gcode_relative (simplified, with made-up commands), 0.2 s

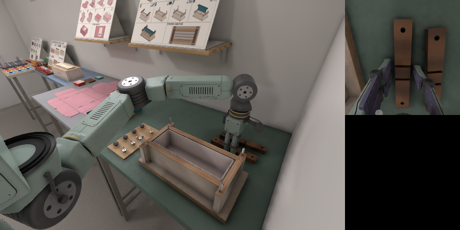R 744 -225 22, 0 -1 -100, 100 -7 0, 42. Base. Camera 252 -349 478, 64 55 -54, 62 -78 -5

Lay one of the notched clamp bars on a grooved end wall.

G91 G1 X0.5 Y-0.1 Z-0.3 A0.0 B0.0 C0.0 S2.1
